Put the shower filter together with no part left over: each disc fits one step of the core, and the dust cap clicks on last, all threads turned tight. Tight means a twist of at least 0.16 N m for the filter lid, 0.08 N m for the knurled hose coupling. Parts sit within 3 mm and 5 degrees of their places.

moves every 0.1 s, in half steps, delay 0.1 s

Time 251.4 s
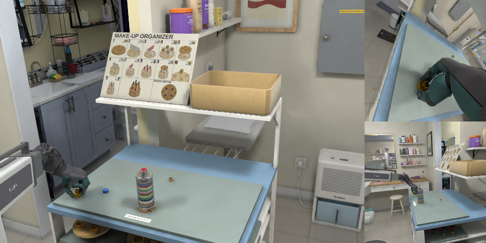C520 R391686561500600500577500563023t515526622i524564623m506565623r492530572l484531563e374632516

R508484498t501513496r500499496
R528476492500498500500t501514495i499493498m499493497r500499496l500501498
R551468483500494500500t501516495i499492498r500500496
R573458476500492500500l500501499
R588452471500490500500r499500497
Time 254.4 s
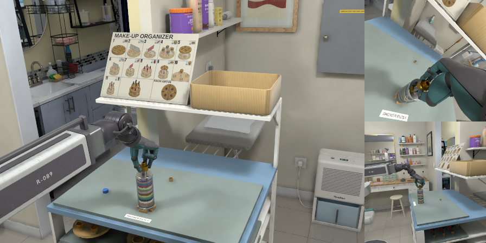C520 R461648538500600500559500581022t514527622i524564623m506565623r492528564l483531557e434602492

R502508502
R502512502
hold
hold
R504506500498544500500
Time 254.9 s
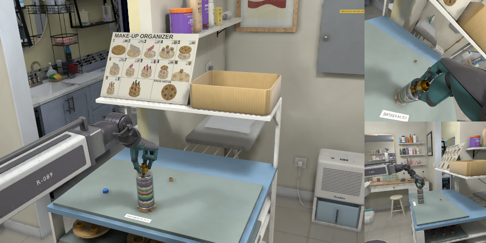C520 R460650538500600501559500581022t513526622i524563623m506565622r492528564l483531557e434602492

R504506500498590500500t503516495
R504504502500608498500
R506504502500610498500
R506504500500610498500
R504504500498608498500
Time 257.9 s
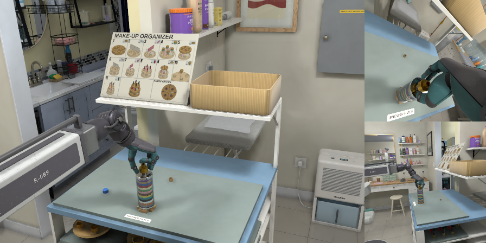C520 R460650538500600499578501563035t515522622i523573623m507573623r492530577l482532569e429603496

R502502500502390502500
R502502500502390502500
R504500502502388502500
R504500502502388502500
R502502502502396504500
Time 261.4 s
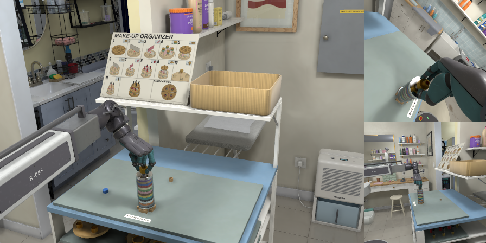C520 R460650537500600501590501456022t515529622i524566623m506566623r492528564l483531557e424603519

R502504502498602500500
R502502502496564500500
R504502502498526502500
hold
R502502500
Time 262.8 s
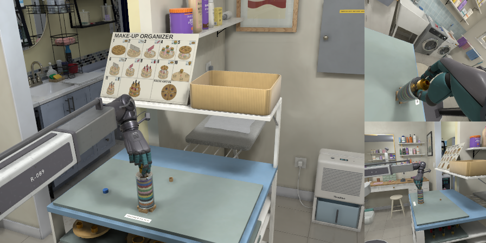C520 R460650537500600500551500414027t514526622i524569623m506569623r493528565l483531557e434602536

R502502498500394500500m500502500r499502507l500501509
R502502498500388500500r499501505l500501505
R502502500500388500500r500501503l500501503
R502504500502390500500r500501503l500501502
R500504500502390500500r500501503l500501502
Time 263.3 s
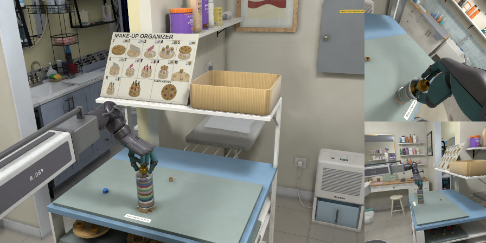C520 R461650537499600499599501488036t515522622i524573623m506573623r492529573l482531565e424603514

R500504500502390500500r500501503l500501502
R502502500502390500500r500501503l500500505
R502502500502390500500l500500504
R502502502502388502500
R502502502502388502500
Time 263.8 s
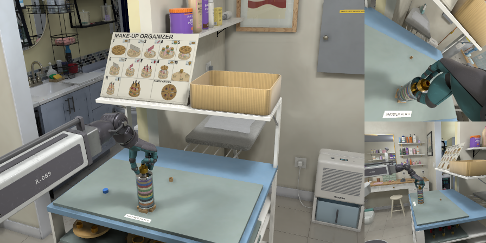C520 R460650537500600499563501577036t515522622i524573623m506573623r492531578l482532570e433603493

R502502502502390502500
R502502502502390502500
R502500502502390504500
R502500500502396504500
R502502500500434504500
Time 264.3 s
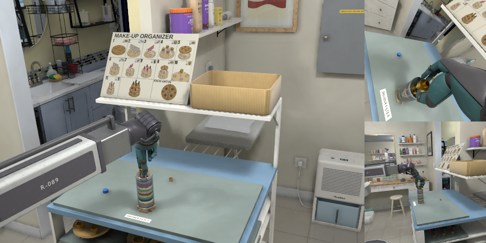C520 R460650538501600499468501595036t515522622i524573623m506573623r492531579l482532570e456602494

R502502502500474502500
hold
hold
Rt500502500i500497500m500498500
Rt500505500i500494500m500495500
Rt500505500i500494500m500495500
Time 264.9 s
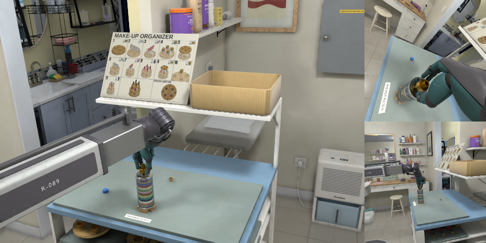C520 R461650538500600500442500581035t515522622i524573623m506572623r492531579l482532570e463602498

Rt500505500i500494500m500495500
Rt500502499i500498499m500499499
Rt501513496i499494499m500495498r500499497l500500499
Rt502523492i498489497m500490496r500499496l501499496
Rt503527489i498486496m500488495r500499496
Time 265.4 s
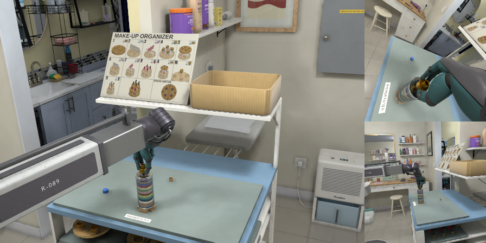C520 R461650537500600500442500581024t515527622i524567623m506566622r492531578l482532570e463602498

R500504500500508500500i498485496m500488495r500499496l502499496
R500504500500546500500t502521493i498487497m500490497r500499496l502500496
R500504502500586500500r500499496l501500496
R500504500500604500500t502522492m499489496r500499496l501499496
R500506502500608500500t503523491r500499496l500499496
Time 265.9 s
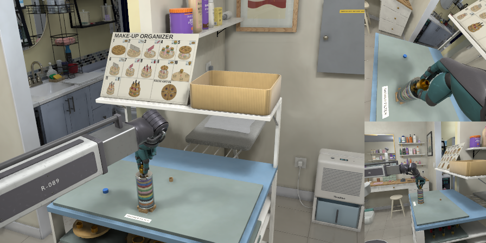C520 R461650537500600500471500596022t515528622i524565623m506565622r492529572l484531563e456603493

R502506502500612498500r500499496
R502504502500612498500m500490496r500499496l500500498
R502504502500610498500t504522492r500499496
R502504502500610498500
R502504502500612496500t503520493i499489498m500491497r500500497l500501499
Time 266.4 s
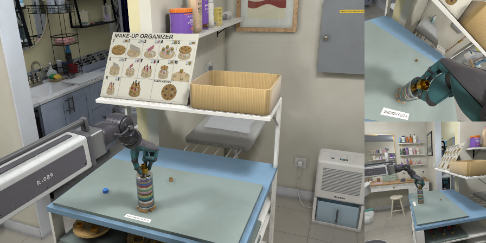C520 R460650537498600500565501576022t514528622i523565623m506565622r492528567l483530558e433603492

R502504502500612496500t503520493i499489497
R502504502498610498500
R502504502498610498500t503518494i498490498m500492497r500501498
R502504502498610498500
R502504502498612500500
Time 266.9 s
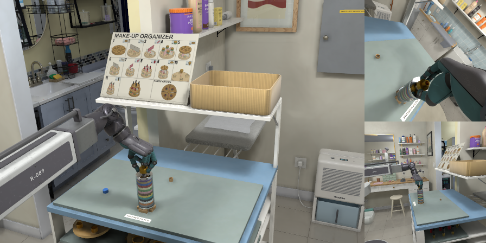C520 R460650537500600501599501485022t515528622i524565623m506565622r492528565l483531557e424603514

R502504504498610500500r499501498
R502504504498602500500t503517494i499491497
R502502502498564500500t503516495m500493497
R502502502498526502500t503515495
R500502500498506502500i498491498
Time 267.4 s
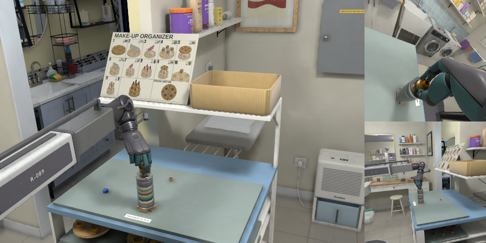C520 R460651538501600501552500414022t515528622i524566623m506565622r492529564l483531556e433603536

R502502500t504516495m499492497
Rt503513496i498492499m499493498r500500499
Rt500504499i500497499m500498499
Rt499500500i501500500m501501500r499500500l500500499
Rt499499500r499500500l500500499
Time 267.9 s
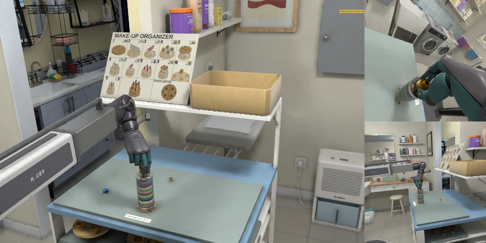C520 R460651537500600500549500413023t516528622i524566623m506565622r492529564l483531556e434603536

Ri500501500m500501500r500500499l500500501
Rt500499500m500501500r501500500l500500501
R502504502500494500500t500497500i500503500m500503500
R502504502500456500500t500496500i500504500m500505500
R502504500500414500500i500503500
R502502498500394500500r499500501l501500502
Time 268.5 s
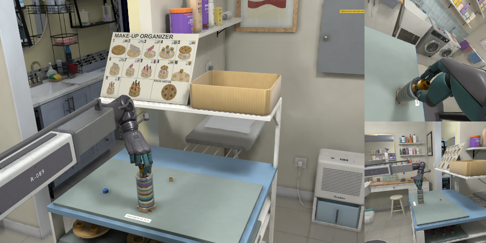C520 R461651538500600500560500420031t515524622i525570623m507570622r492529564l482531556e432603534

R502502498500390500500r499500503l501499505
R500504500502388500500i499501500r499501509l501499507
R500504500502388500500l500500506
R502504500502390500500i499501500l500501505
R502504500502390500500i500501500r500501503
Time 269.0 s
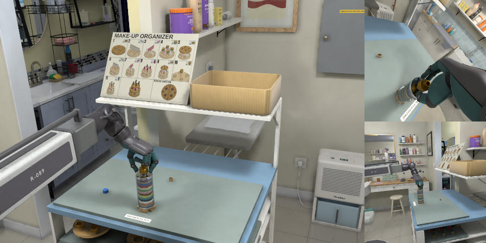C520 R460651538499600499600501508035t515522622i524572623m506573622r492529572l483530563e424603509

R502504500502390500500r500501503l500501502
R502502500502390500500r500501503l500501502
R502502500502390502500r500501503l500501505
R502502500502388502500l500501505
R502502502502390502500
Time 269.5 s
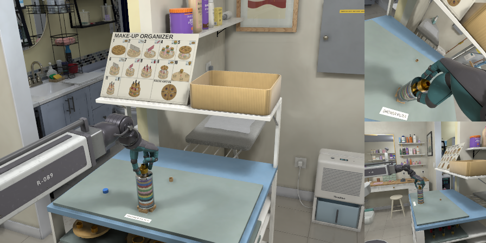C520 R460651537500600499546501589035t515522622i524573623m506573622r491531577l482532567e437603491

R502502502502390502500
R502502502502388502500
R502502502500396504500
R502502502500434504500
hold
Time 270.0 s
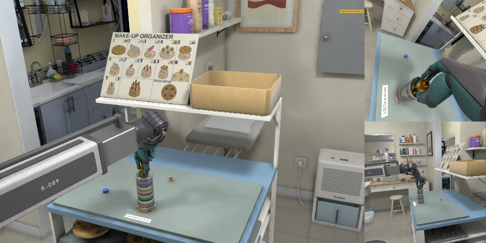C520 R460651537501600500451501587035t515522622i524573623m506573622r491532579l482532570e460603496

R500502500500496502500
R502502500
Rt500502500i500498500m500499500
Rt500505500i500494500m500496500
hold
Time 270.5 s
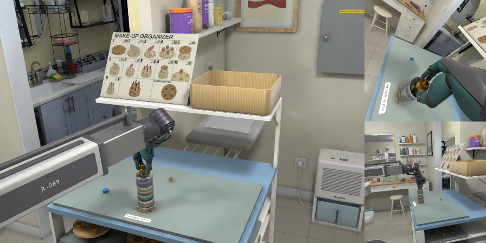C520 R461650538500600500442500581035t515522622i524573623m506572622r491532579l482532570e463603498

Rt500504500i500494500m500496500
Rt500499500i500496500m500496500
Ri500498500m500496501
Rt501507498i499496499m500499499r500500499
Rt502518495i499491498m500495498r500499496l501500497
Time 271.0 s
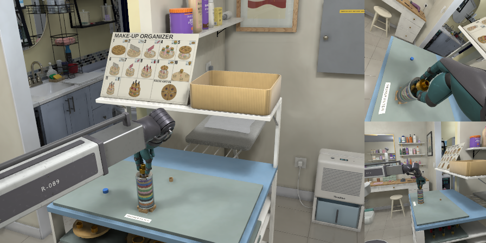C520 R460650538500600500442500581026t515524622i524566623m506566623r491532579l482532570e463603498

R500504500500506500500t503524492i498487497m499491496l501499496
R500504500500544500500t502523492i498486496r500499496
R500504502498586500500t503523492i498485496m499490496r500499496l501499496
R500504500500606498500t503524491m500490496r500499496l501500496
R500504502500610498500t504526490i497485496m500490496r500499496l501500496
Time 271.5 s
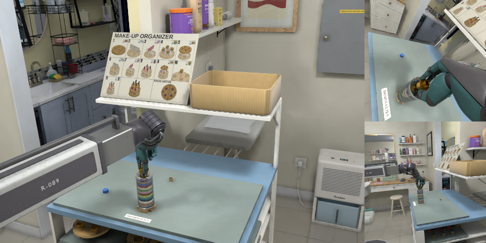C520 R461651537499600499480501598021t514528622i525564623m505564622r492530574l483531565e457603493

R502504500500612498500t505527490i497485496m500489496r500499496l501500496
R502504502500610498500t505525490m500490496r500499496l501500496
R500504502502610498500t505523491i497485496m500491496r500499496
R502504502500612496500t504521493i497486497m500492497r500499496l500500497
R502504502500612496500t504519493i498487497r500500496
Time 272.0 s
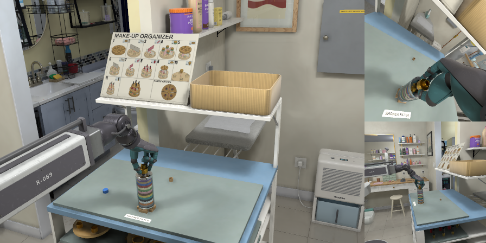C520 R460651537498600500572501569021t514528622i524565623m506565622r492529568l484531559e433603492

R502504502500610498500t504518494i498487497m500493498r500500496
R502504502500610498500t504517494i498490497m500494498
R502504502498612498500t504515496i498491498m500495499r500500497
R502504502498610498500t503514496m500496499
R502504502498610500500
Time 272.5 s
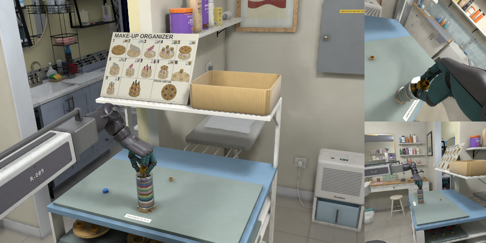C520 R460651537500600501597501475022t515527622i524565623m506565622r492528565l483531556e424603514

R500504504498610500500
R502502504498602500500
R502502502498566500500
Rt503515495i498489497m500495498
R500502500498504502500
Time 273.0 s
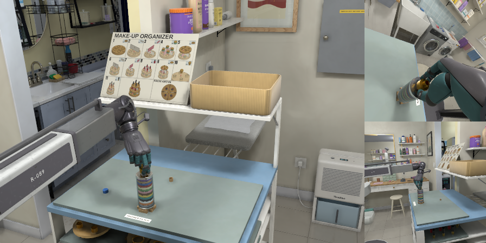C520 R460651537501600501550500413022t515527622i524565623m506565622r492528564l483531556e433603535

hold
R502502502t503518494i498488497m500494497
Rt502516495i499490498m500495498
Rt501506498i499496499m500498499r500500499
R502502500500502500500t500499500i499500500m500500501r500500499l499500500
Ri500501500m500501500r499500500l500500499
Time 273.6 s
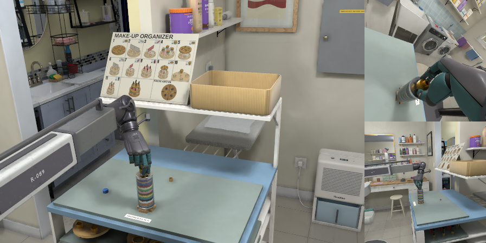C520 R460651537500600500550500413023t515527622i524566623m506566622r492528564l483531556e434603536

Rt500499500r499500500l501500500
Rt500499500i500501500m500501500r501500500l501500500
R502504502500494500500t500497500i500502500m500503500r501500500
R502504500500458500500t500495500i499507500m500506500r500500503l500499503
R502504500500416502500t501497500i500505500m500507500r499501506l500500508
R502502498500396500500m500504500l499500506
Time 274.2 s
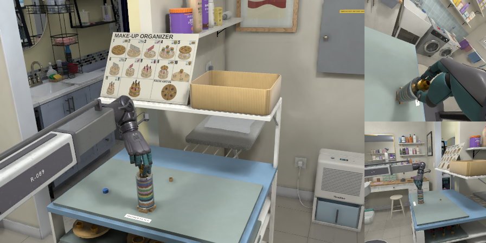C520 R461651538500600500559500420031t514523622i524570623m506570623r493528565l483531556e432603534

R502502500500392500500m500501500r499503506l499501509
R500502500500388500500r500502505l499501506
R502504500502390500500r500502504l500501504
R502504500502390500500r500501503l500501502
R500504500502388500500l500501502
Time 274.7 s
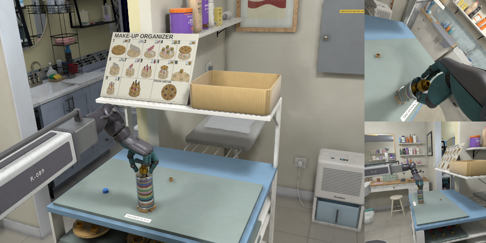C520 R460651538499600499600501505036t515522622i524573623m506574623r492531575l482531567e424603509

R500504500502390500500r500500502l500501504
R502504500502390500500
R502502500502390502500l500500502
R502502500502390502500
R502502500502388502500
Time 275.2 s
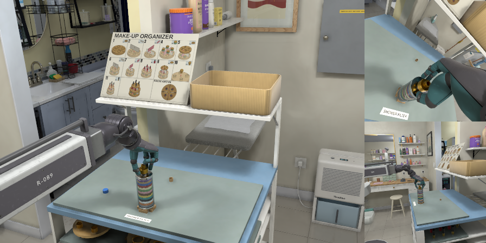C520 R460651537500600499548501588036t515522622i524573623m506574623r492532578l482532570e436603491

R502502502502390502500
R502502502502390504500
R502502502500394504500
R504502502500430502500
R502502500500472502500
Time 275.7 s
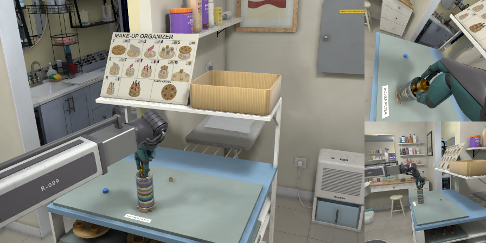C520 R460651537501600500452501588036t515522622i524573623m506574623r492532578l482532570e460603496

hold
hold
R502502502500500502500t500501500i500496499
Rt500504500i500492499m501496500
Rt500504500i500494500
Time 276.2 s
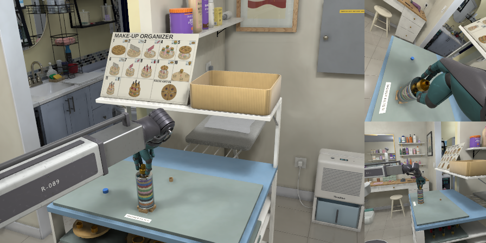C520 R460651537500600500442500581036t515522622i524572623m506574623r492532578l482532570e463603498

Rt500504500m500496500
Rt500504500i500497500m500496500
Rt500499500m500496500
Ri500499500m500496500
Rt501511497i499494499m500497499r500499498l501500499
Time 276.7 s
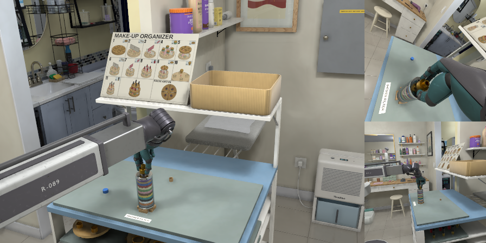C520 R460651537500600500442500581026t515525622i524566623m506567623r492532578l482532570e463603498

Rt502524492i498488497m499491496r500499496l502499497
Rt503532487i497483495m499486494l502499496
R500504500500504500500r500499496l502499496
R500504502500540500500i497482495m500486494r500499496l502499496
R500504502500584500500t503523492i498486497m500490496r500499496l501499496
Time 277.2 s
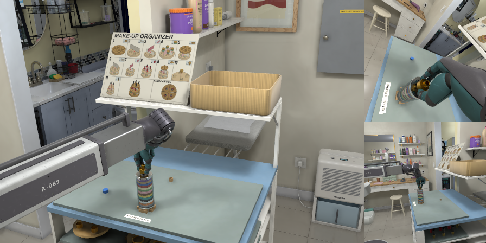C520 R460651537500600500446500584021t514528621i523565623m506565622r492530574l483531566e463603498

R500506500500606498500t503521493i499487497r500499496l501499496
R500506500500610498500m499491497r500499496l501500497
R502506502500610498500t503520493i498489497m499492497r500499496l501500497
R502506502500610498500t503518494i498491497m500493497r500499496
R500506502500612498500t504516495i498491498m500493498r500499496l500501498
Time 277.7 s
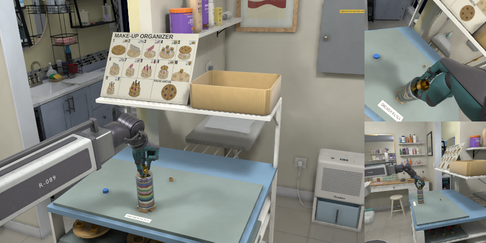C520 R460651537499600499537501593022t514528621i524564623m506565622r492529569l484530560e442603490

R502506502500612498500t504517495i498490498r500500496
R502504502500610496500t504520493i498487497m500490496l500501499
R502504502500610496500r499500497l500501499
R502504502500610498500t503519494i498488497m500492497r499500497
R502504502498612498500i498489497
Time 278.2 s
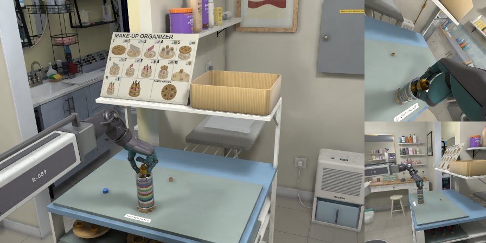C520 R460651537499600501598500517022t515528622i524564623m506565622r492528565l483531557e425603503

R500504502498612500500
R500504504498610500500t503519494
R502504504498610500500
R502504502498604500500
R502502502496570500500
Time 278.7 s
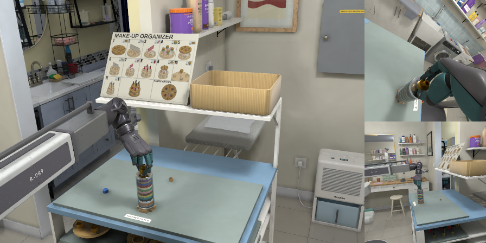C520 R460651537500600501567501426022t515528622i524564623m506565622r492529564l483531556e429603529

hold
hold
Rt503514496i498491498m500495498
Rt502511497i498493498m500496498
R500504502500502500500t501504499i499497499m500498499r500500499
Rt499500500i501500500m500499500r500500501
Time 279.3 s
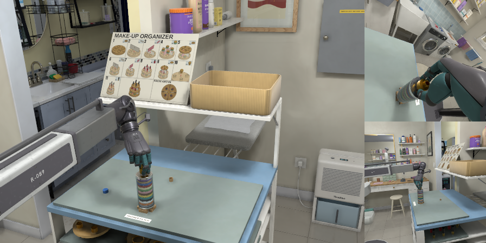C520 R460651537500600500550500413023t515527622i524565623m506566622r492529564l483531556e434603536

Rt500499500m500501500r499500500
Ri500501500r500500499
Rt500499500m500501500r500500499
R502504500500496500500t500497500i499502500m500502500
R502504500500460502500t500495500i500506500m500505500r500500503l500500502
R502504500500416502500t500496500i499507500m500506500l500500508
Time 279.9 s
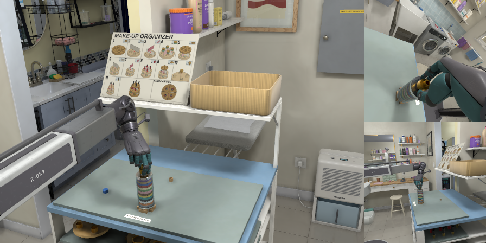C520 R460651538500600500553500415029t515525622i524568623m506569623r492529564l483531556e434603536

R502502498502394500500t500498500i500504500m500504500r500501509l500500510
R502502498502390500500m500501500r500501506l500500505
R502502500500390500500i500499500r500501504l500500505
R502502500500390498500r500501503l500500504
R500504500502388500500
